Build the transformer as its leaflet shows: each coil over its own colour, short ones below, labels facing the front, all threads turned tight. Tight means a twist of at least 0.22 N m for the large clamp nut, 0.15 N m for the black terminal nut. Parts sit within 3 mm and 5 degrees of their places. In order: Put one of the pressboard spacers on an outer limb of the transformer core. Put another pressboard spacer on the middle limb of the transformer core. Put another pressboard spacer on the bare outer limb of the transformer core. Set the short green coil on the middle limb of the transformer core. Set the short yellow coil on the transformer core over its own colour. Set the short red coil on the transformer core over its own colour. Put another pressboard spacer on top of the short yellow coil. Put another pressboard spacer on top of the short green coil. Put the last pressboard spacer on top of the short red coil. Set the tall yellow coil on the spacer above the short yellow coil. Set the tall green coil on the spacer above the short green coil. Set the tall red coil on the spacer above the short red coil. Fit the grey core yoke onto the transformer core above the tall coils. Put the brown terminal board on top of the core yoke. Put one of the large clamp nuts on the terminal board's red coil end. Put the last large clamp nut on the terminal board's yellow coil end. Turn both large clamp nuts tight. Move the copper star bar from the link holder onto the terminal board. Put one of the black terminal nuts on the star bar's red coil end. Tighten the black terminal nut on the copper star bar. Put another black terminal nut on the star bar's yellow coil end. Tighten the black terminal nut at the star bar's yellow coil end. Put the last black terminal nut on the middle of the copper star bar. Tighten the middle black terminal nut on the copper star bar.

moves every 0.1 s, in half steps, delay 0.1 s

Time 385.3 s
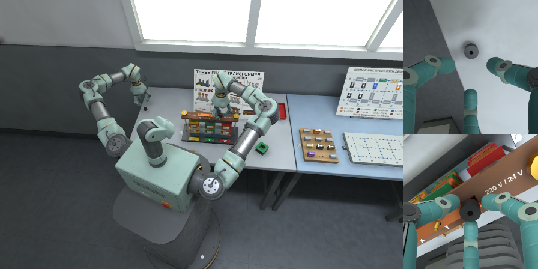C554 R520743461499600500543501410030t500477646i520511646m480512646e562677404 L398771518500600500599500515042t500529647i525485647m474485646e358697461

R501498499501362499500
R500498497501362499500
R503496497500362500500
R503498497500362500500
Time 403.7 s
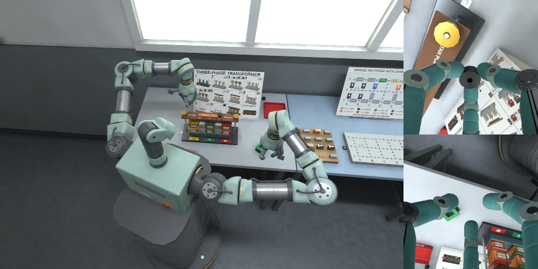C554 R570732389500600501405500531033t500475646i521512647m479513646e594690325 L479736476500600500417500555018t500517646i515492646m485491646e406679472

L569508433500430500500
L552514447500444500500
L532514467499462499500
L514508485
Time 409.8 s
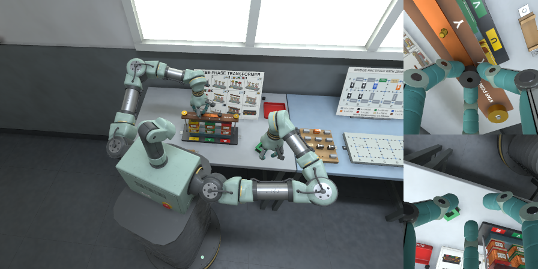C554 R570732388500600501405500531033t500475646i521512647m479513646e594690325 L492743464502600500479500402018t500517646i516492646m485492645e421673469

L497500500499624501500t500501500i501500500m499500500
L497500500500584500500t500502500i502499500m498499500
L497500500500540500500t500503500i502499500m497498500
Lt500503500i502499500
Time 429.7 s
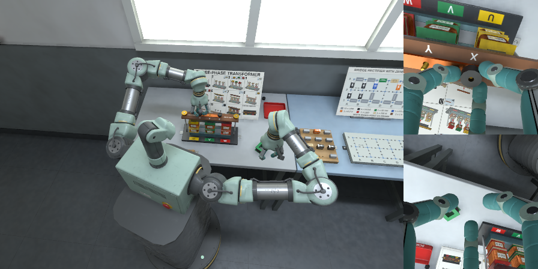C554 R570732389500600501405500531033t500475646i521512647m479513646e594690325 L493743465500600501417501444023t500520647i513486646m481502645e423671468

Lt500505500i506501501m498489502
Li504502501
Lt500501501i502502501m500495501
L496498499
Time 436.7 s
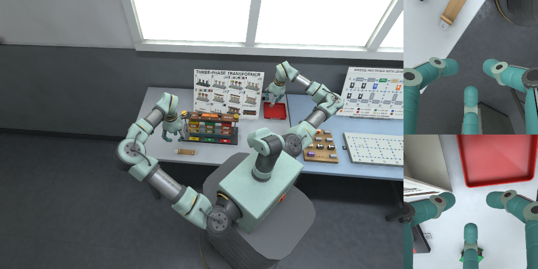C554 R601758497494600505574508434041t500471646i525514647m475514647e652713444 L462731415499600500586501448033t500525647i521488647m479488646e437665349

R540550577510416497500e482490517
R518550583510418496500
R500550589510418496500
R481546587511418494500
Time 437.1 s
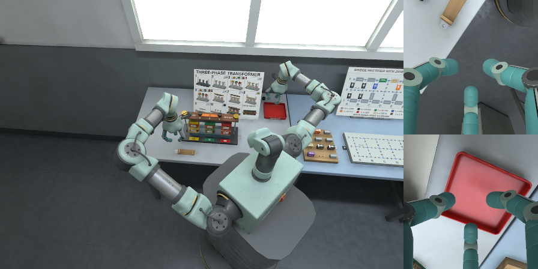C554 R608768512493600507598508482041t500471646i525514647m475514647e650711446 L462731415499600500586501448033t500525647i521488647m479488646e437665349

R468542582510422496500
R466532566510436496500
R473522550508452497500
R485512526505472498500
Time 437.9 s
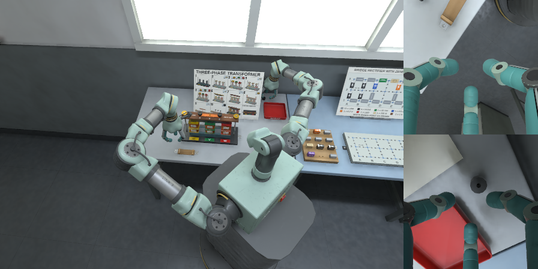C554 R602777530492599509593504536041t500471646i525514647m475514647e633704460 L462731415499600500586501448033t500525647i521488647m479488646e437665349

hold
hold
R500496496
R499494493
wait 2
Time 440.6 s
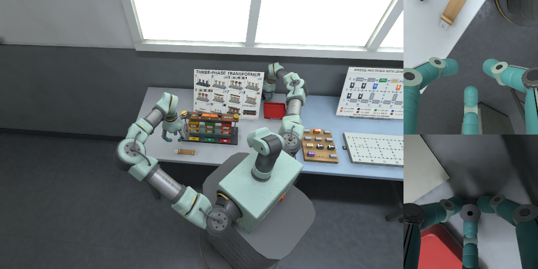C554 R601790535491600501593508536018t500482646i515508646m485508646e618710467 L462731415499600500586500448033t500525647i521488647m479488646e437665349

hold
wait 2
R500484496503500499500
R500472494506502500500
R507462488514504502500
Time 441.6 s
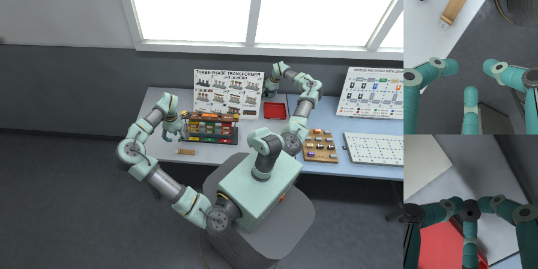C554 R604778532488598514594507533018t500482646i515508646m485508646e633705460 L462731415499600500586500448033t500525647i521488647m479488646e437665349

R528368447488508504500
R513370436482500501500
R495376429482492497500
R463392418485480494500
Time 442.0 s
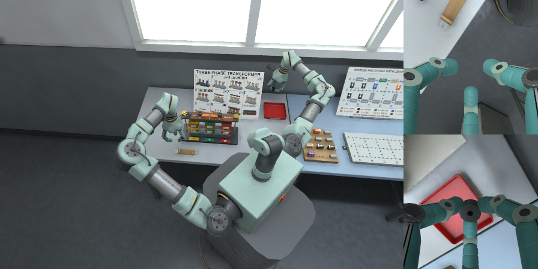C554 R608755522486599507595511529018t500482646i514508646m485508646e643705453 L462731415499600500586500449033t500525647i521488647m479488646e437665349

R435414411490468494500
R410438409494456493500
R397454414495452491500i488492493
R386466420497450492500
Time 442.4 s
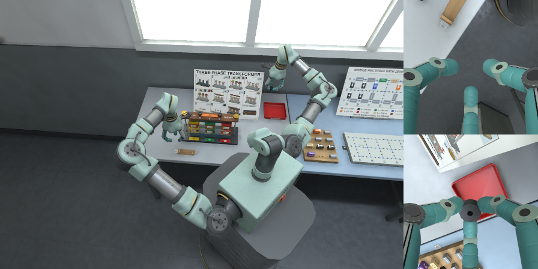C554 R596740507490599501587509548018t500482646i515508646m485508646e643703452 L462731415499600500586500448033t500525647i521488647m479488646e437665349

R379474426496448494500e451450530
R377480430497448497500
R375482436496448498500
R374486437498446499500
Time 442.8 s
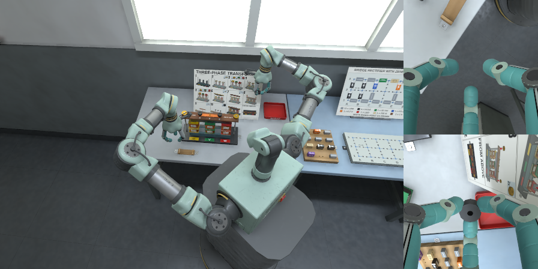C554 R574736494495600497568506573018t500482646i515508646m485508646e636695457 L462731415499600500586500448033t500525647i521488647m479488646e437665349

R373486441497446501500
R372488443497446501500
R371488445497446501500
R371488445498444504500
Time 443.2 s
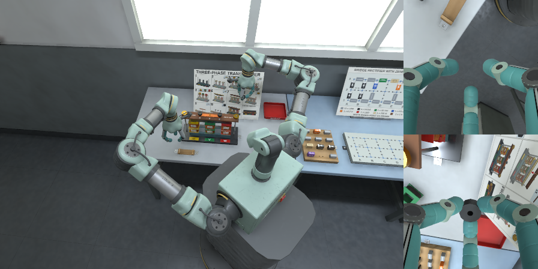C554 R551734483497600494539506592018t500482646i515508646m485508646e621687463 L462731415499600500586501448033t500525647i521488647m479488646e437665349

R374488444498444504500
R378492445498444504500
R379498446498442504500
R384510446498442504500
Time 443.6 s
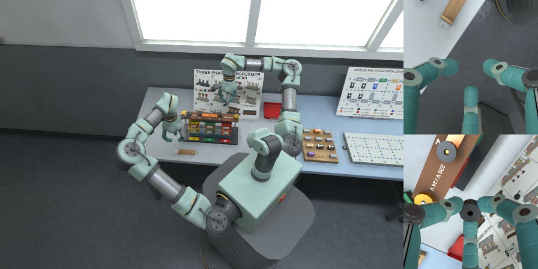C554 R527733474498600493504507600018t500482646i515508646m485508646e601681468 L462731415499600500586501448033t500525647i521488647m479488646e437665349

R393520445498442504500
R416526452498452504500
R441526465500464504500
R470518479500480504500
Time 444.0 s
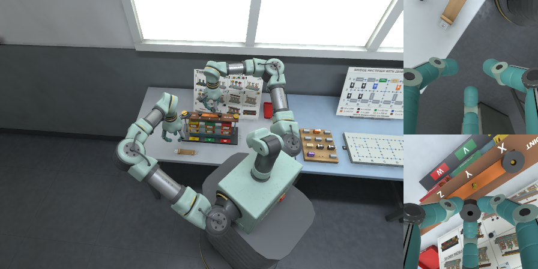C554 R509737465500600491470508595018t500482646i515508646m485508646e581680469 L462731415499600500586500448033t500525647i521488647m479488646e437665350

hold
hold
R501496498500500500500
R501496498
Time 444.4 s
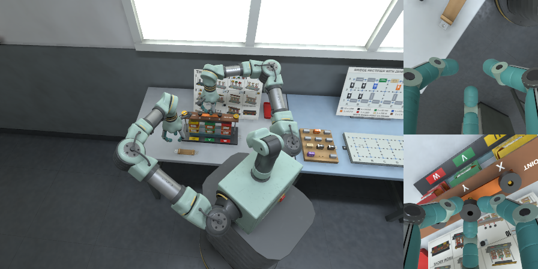C554 R506739463498600491464508593018t500482646i515508646m485508646e578681469 L462731415499600500586501448033t500525647i521488647m479488646e437665349

hold
hold
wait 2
R503498499
hold
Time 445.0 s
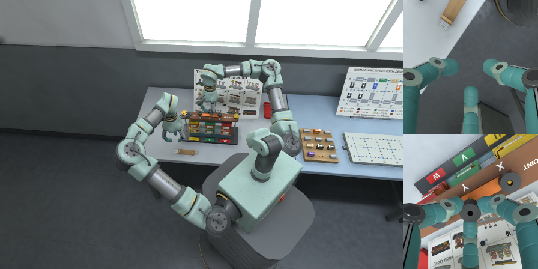C554 R506739463499600491464508593018t500482646i515508646m485508646e577681469 L462731415499600500586500448033t500525647i521488647m479488646e437665349

hold
hold
R500498496
R500500494
hold
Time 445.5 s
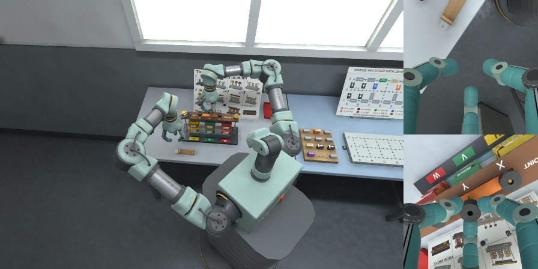C554 R506739463499600491464508593018t500482646i515508646m485508646e578681469 L462731415499600500586500448033t500525647i521488647m479488646e437665349

R500500494
R500500496
R500502496
R502502496
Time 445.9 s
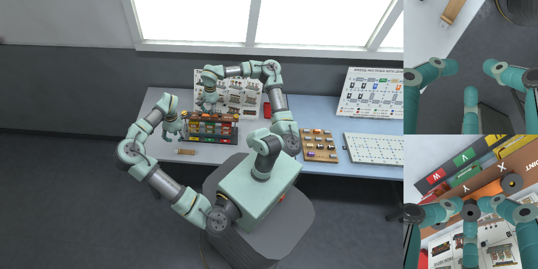C554 R506739463499600491464508593018t500482646i515508646m485508646e578681469 L462731415499600500586500448033t500525647i521488647m479488646e437665349

R502504496
R501504498
R501506498
R501506498
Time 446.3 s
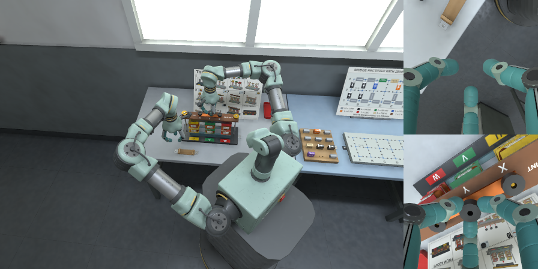C554 R506741463499600491464508593018t500482646i515508646m485508646e578682469 L462731415499600500586500448033t500525647i521488647m479488646e437665349

hold
R500500496
hold
R500498496
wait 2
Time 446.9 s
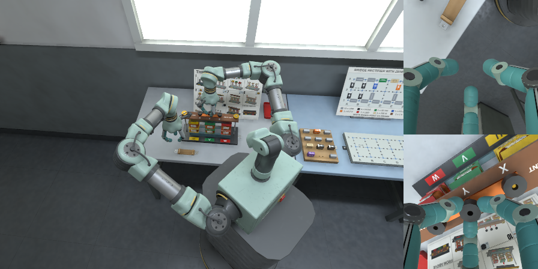C554 R506742463499600491464508593018t500482646i515508646m485508646e578683470 L462731415499600500586500448033t500525647i521488647m479488646e437665349

hold
R501500498t500512494i487492493m514492492
R501502498
R501504498
R502504496503508499500
R502502496503548499500
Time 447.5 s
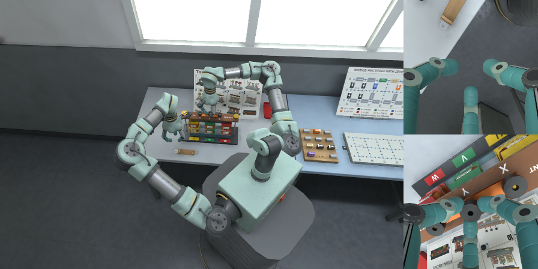C554 R506743463499600491464508593018t500483645i515508646m485508646e578683470 L462731415499600500586500448033t500525647i521488647m479488646e437665349

R502498496500592500500
R503498497499622502500
R504498495500632500500
R502498494500634500500
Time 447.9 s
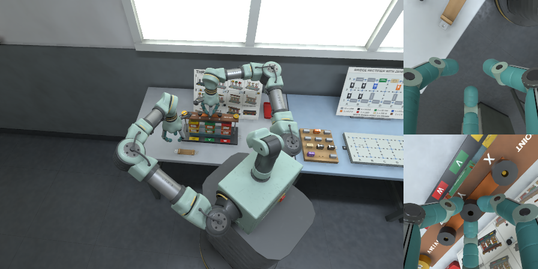C554 R506743463495600493510507599018t500483645i516508646m485509646e580685470 L462731415499600500586501448033t500525647i521488647m479488646e437665349

R502498494500636500500
R502498494500634500500i485492492
R502498494500634500500
R500498494500634500500
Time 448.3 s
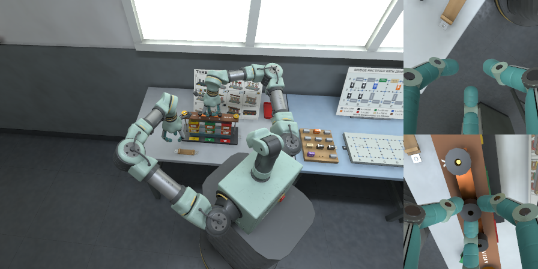C554 R506743462492600499582507557018t500483645i516507646m486509645e581688471 L462731415499600500586500448033t500525647i521488647m479488646e437665349

R500498494500634500500
R500498496500634500500i484493492m512491493
R500498496500634500500
R500498496502636501500
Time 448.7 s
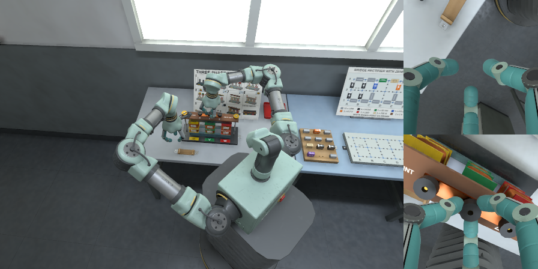C554 R506743462494600506597507475018t500482645i516507646m486508645e579690471 L462731415499600500586500448033t500525647i521488647m479488646e437665349

R500498496502636501500
R500498496500634500500
R497498497500634500500
R499498497500634500500
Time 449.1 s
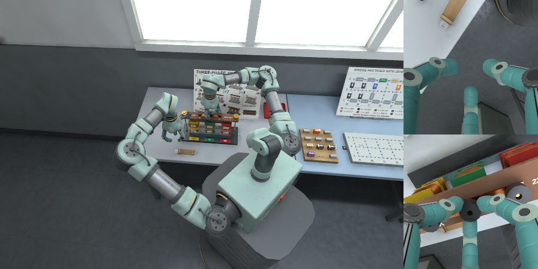C554 R506743462501600509543508410018t500482646i515508646m485508646e574692471 L462731415499600500586500448033t500525647i521488647m479488646e437665349

R499498497500634500500
R499498497500634500500
R501498498500634500500
R501498498502634501500
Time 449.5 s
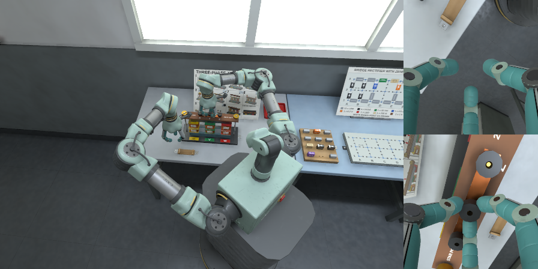C554 R506743462507600505460508409018t500482645i515508646m485507646e570695471 L462731415499600500586500448033t500525647i521488647m479488646e437665349

R501498498502632501500t500509496i489495495m510494495
R501498498500632500500t500503499i496498499m504498499
R503498499500626500500t500499500i501500500m499500500
R501500498500586500500t500498500i502501500m499501500
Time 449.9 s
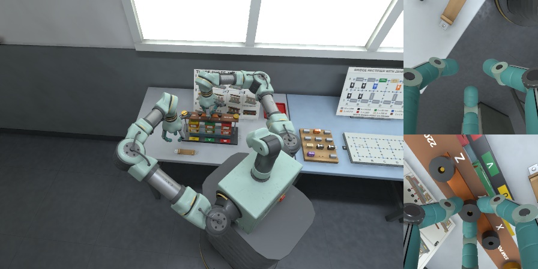C554 R506743463509600499405508471019t500482646i515508646m484508646e569701472 L462731415499600500586500448033t500525647i521488647m479488646e437665349

R501500498500540500500t500497500i503501500m498501500
hold
hold
Ri502502500m499501500
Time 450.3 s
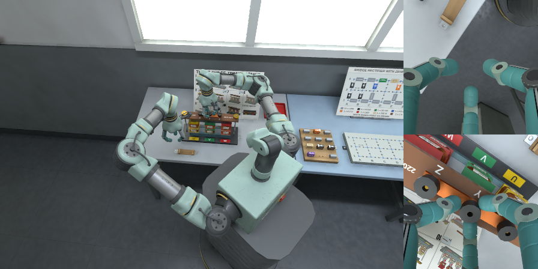C554 R506743463508600495401508509025t500479646i518509646m482509646e569704472 L462731415499600500586501448033t500525647i521488647m479488646e437665349

R501496498500492500500t500499500i502502500m498501500
R502496496498454504500m498502500
R502496494495412507500t500499501
R502496494492382508500t500499501
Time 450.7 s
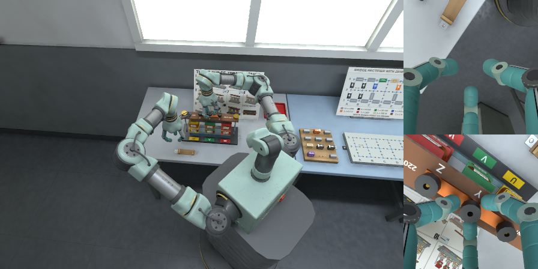C554 R506743463508600495400508499028t500478646i520511647m480510646e569703472 L462731415499600500586500448033t500525647i521488647m479488646e437665349

R502496494492372508500
R502498496493370506500
R502498496495372507500
R501496498495372507500
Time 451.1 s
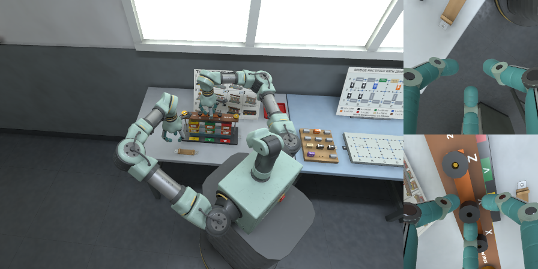C554 R506743462506600496430501429030t500477647i520511647m480511646e571698472 L462731415499600500586500448033t500525647i521488647m479488646e437665349

R502496496493372506500
R502496496493370506500
R502496496495370507500
R501496498495370507500
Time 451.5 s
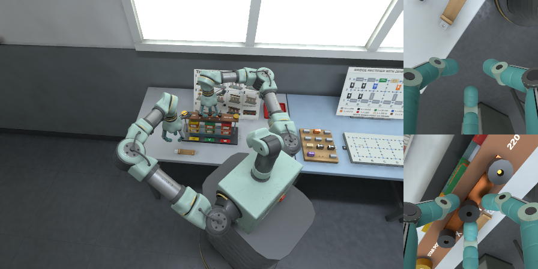C554 R506743462505600497505496400030t500477647i520511647m480511646e573693472 L462731415499600500586500448033t500525647i521488647m479488646e437665349

R501496498495372507500
R503498499496372505500
R503496499498370506500
R501496498498370506500
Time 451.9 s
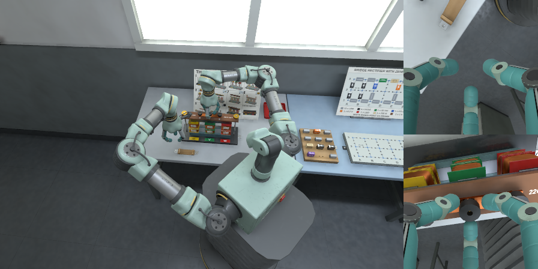C554 R506743462504600497578495437030t500477647i520511647m480511646e574689471 L462731415499600500586500448033t500525647i521488647m479488646e437665349

R501496498498370506500
R502498496497372503500
R501496498498372504500
R499496497498370504500
